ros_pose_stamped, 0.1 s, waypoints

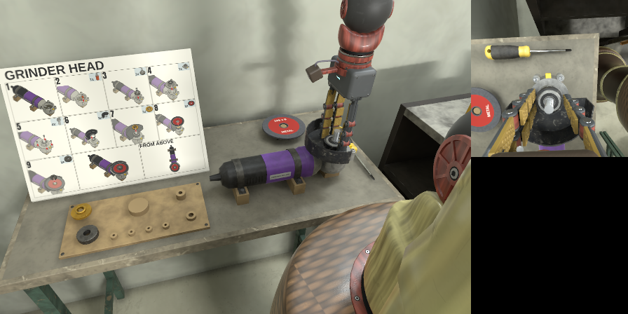R 424 -180 911, 0 0 -100, -99 16 0, 48. Camera -31 256 1345, 71 -29 -64, -39 -92 -2
pose: {position: {x: 0.4241, y: -0.1800, z: 0.9111}, orientation: {x: -0.646, y: 0.763, z: -0.001, w: 0.002}}
gripper: {position: 0.0485}

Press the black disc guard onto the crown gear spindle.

pose: {position: {x: 0.4232, y: -0.1795, z: 0.8971}, orientation: {x: -0.646, y: 0.763, z: -0.001, w: 0.003}}
gripper: {position: 0.0393}
